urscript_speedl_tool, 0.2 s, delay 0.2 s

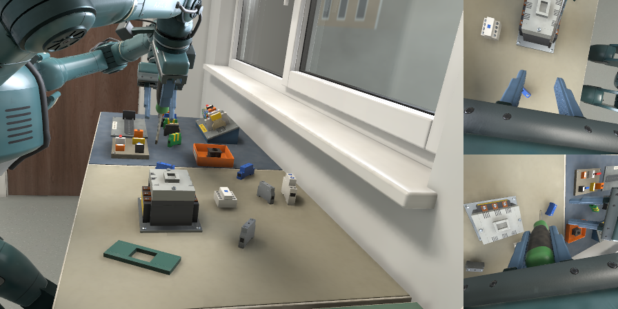R -122 147 833, -13 87 48, -34 -50 80, 29. L -149 220 976, 10 88 -47, -97 -1 -23, 46. Base. Camera 402, 4 29 96, 99 -12 0

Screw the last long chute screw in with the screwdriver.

speedl(in_tool([0.009, -0.011, -0.014, -0.35, -0.14, 0.33]), a=5) # right
rq_move(255) # right
speedl(in_tool([0.222, 0.014, -0.054, -0.09, 0.49, 0.15]), a=5) # left
rq_move(148) # left
set_base([0.000, 0.000, 0.00])
